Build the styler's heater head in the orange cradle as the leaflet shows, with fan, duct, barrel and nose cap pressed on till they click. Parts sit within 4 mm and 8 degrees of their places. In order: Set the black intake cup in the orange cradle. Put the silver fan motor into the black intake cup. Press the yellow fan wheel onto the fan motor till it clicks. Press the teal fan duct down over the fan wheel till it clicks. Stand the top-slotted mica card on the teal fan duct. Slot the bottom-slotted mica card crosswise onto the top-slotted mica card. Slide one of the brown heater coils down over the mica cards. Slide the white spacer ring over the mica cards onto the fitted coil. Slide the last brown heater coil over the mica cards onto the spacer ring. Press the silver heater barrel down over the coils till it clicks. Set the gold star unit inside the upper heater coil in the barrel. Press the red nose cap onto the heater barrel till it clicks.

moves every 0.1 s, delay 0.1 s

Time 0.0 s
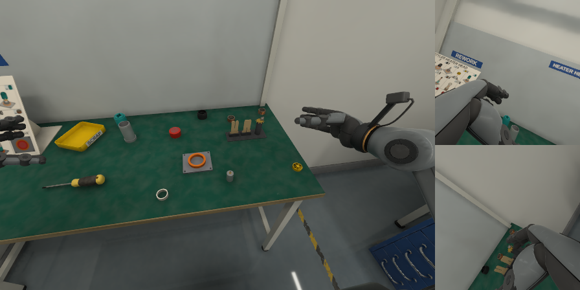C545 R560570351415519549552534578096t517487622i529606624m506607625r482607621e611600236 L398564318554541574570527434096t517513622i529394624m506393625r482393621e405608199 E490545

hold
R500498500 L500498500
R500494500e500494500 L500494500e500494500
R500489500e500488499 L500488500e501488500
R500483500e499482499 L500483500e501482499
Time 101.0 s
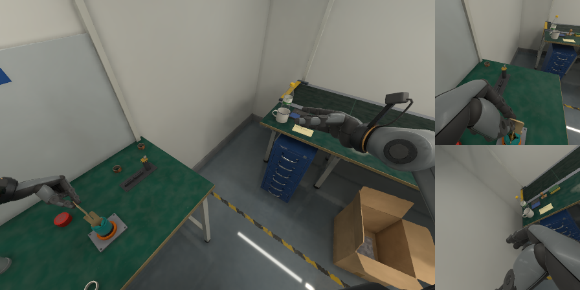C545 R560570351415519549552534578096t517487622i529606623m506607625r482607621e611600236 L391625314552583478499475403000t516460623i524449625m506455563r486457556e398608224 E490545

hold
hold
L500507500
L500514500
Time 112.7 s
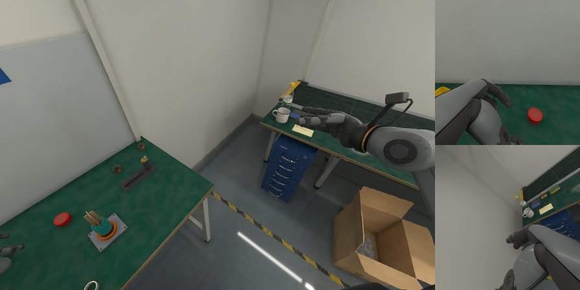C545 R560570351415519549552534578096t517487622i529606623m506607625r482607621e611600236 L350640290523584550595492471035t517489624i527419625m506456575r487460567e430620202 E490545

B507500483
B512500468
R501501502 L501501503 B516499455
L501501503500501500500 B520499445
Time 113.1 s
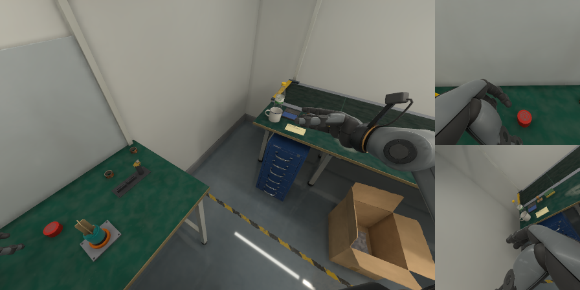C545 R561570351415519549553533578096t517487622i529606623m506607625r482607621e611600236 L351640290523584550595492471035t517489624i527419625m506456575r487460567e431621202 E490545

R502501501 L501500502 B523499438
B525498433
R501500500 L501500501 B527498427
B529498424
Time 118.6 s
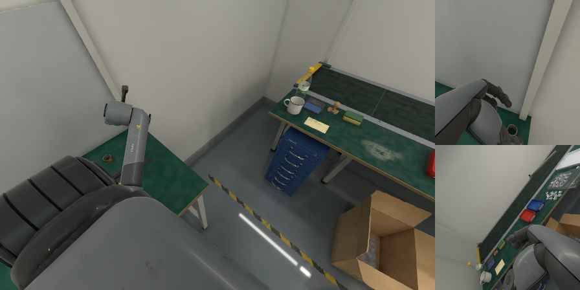C552 R628568277473519594592534519096t517487622i529606623m506607625r482607621e584597159 L399639393508577564600491498035t517489624i527419625m506456575r487460567e439620275 E535552

L484558498502485499500e503500505
L488547499501488500500
L492534499501492500500
L496517500501495500500
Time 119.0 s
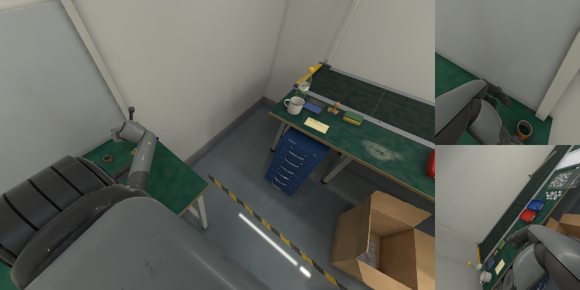C552 R628568277473519594592534519096t517487622i529606623m506607625r482607621e584597159 L393662392496575566598491517035t517489624i527419625m506456575r487460567e441620278 E535552

L498506499500498500500
hold
hold
L500499500
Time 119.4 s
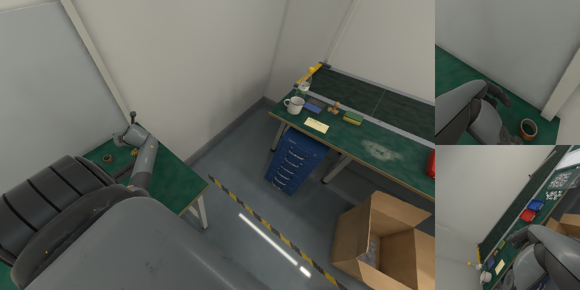C552 R628568277473519594592534519096t517487622i529606623m506607625r482607621e584597159 L392665392494575566598491519035t517489624i527419625m506456575r487460567e441620279 E535552

hold
L499505507
L499515520
L499520526
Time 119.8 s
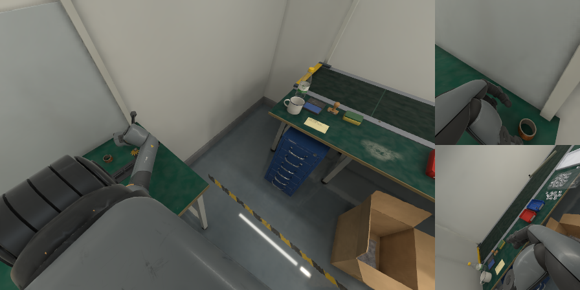C552 R628568277473519594592534519096t517487622i529606623m506607625r482607621e584597160 L391667396494575566598490519035t517489624i527419625m506456575r487460567e441619284 E535552

L499520522
L499517514
L500511508
L500506503
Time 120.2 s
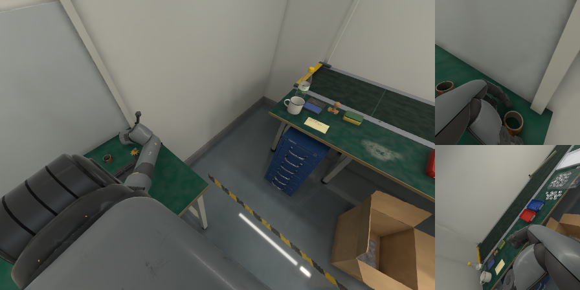C552 R628568277473520594592534519096t517487622i529606623m506607625r482607621e584597159 L391675403494575566598491519035t517489624i527419625m506456575r487460567e442617293 E535552

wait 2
L500500500
hold
Lt500494500i500506500
Lt500489500i499511500
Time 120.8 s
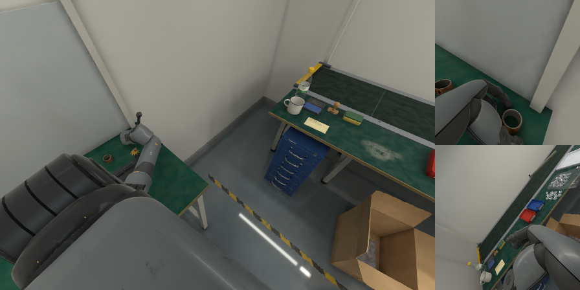C552 R628568277473519594592534519096t517487622i529606623m506607625r482607621e584597159 L391675403494575566598491519035t517489624i527419625m506456575r487460567e442616293 E535552

Lt500488500i499512500
Lt500490500i499510500
Lt500498500i500505500
Lt500498499i499505499
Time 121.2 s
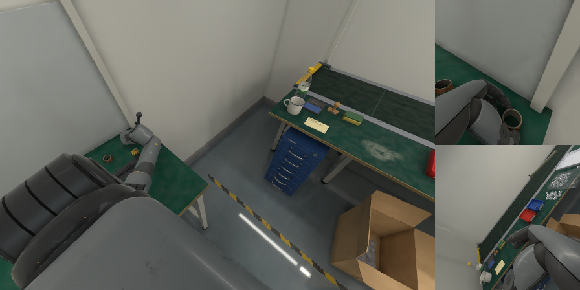C552 R628568277473519594592534519096t517487622i529606623m506607625r482607621e584597159 L391675403494575566598491519019t517478624i526430625m506456575r487460567e441616293 E535552

Lt501489497i499513496m500500497r500500498
Lt502479494i498520493r500500497
Lt502477494i498520493m500500497
Lt503476494i498522493m500500497r500500497
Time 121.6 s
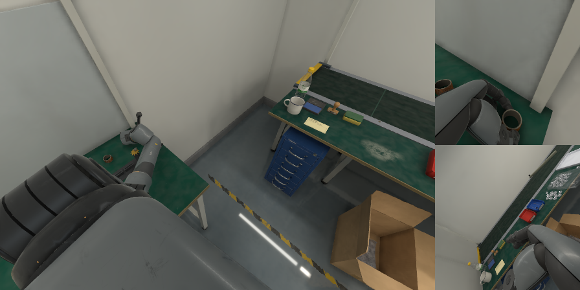C552 R628568277473519594592534519096t517487622i529606623m506607625r482607621e584597159 L391675403494575566598490519017t515478623i525432625m506456572r487460564e441616293 E535552

Lt504477494m500500497r500500497
Lm500500497
Li498522492m500500497r500500497
L501495500
L502485499t505477494m500500497r500499497
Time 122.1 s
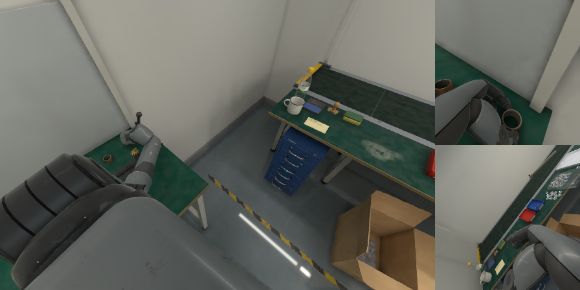C552 R628568277473519594592534519096t517487622i529606623m506607625r482607621e584597159 L391675403494575566598490519017t515478623i525432625m506456568r487460560e442616293 E535552

L509474498500504500500
L520466496500512500500m500500497r500499498
L530462494500518500500e494507469
L534461492500520500500e490505469
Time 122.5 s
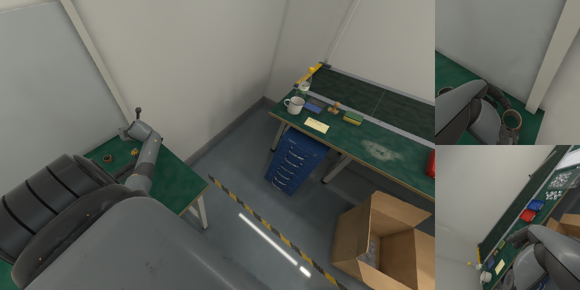C552 R628568277473519594592534519096t517487622i529606623m506607625r482607621e584597159 L397663402502575566599490508017t515478623i525432625m506456564r487459558e441619283 E535552

L535462492500520500500m500499499r500499499e490503473
L535462494500520500500e488500478
L532466495500519500500
L525474496500515500500
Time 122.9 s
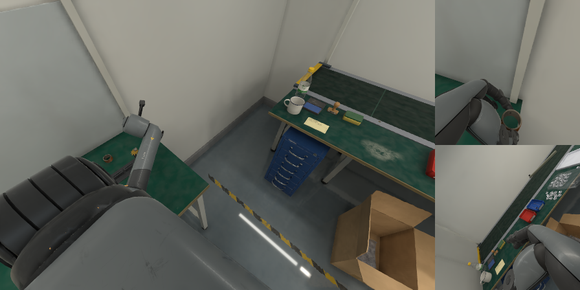C552 R628568277473519594592534519096t517487622i529606623m506607625r482607621e584597159 L413647399520575563597491479018t515478623i525432625m506455563r486458556e436620274 E535552

L516484497500509499500
L507493499500504499500
hold
hold
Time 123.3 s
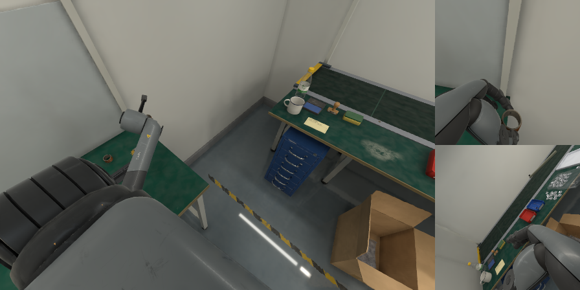C552 R628568277473519594592534519096t517487622i529606623m506607625r482607621e584597159 L419641398528575560594490468018t515478623i525432625m506455563r486458556e435619272 E535552

Lt506476494r500499500
hold
hold
L499499500
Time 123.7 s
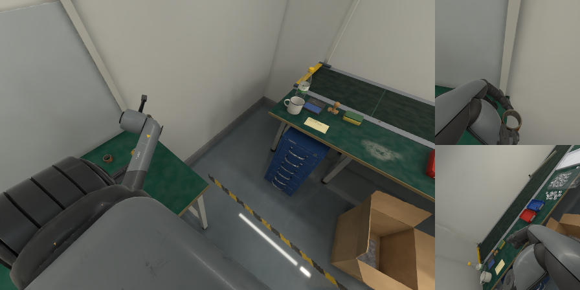C552 R628568277473519594592534519096t517487622i529606623m506607625r482607621e584597159 L419641398528575560594490468018t516478623i525432625m506455563r486457556e435619272 E535552

hold
hold
hold
B498500500
B493500500
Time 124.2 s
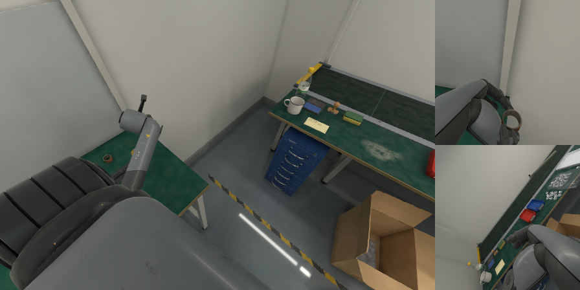C552 R628568277473519594592534519096t517487622i529606623m506607625r482607621e584597159 L419641398528575560594490468018t516478623i525432625m506455563r486457556e434619272 E535552

B485500500
B476500499
B468500499
B461500498
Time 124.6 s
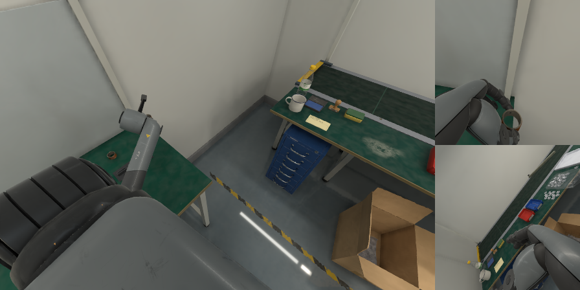C553 R628568277473520594592534519096t517487622i529606623m506607625r482607621e583597159 L419641398528575560594490468018t516478623i525432625m506455563r486457556e434619272 E535552

B455500498
B449500498
B444500498
B439500498
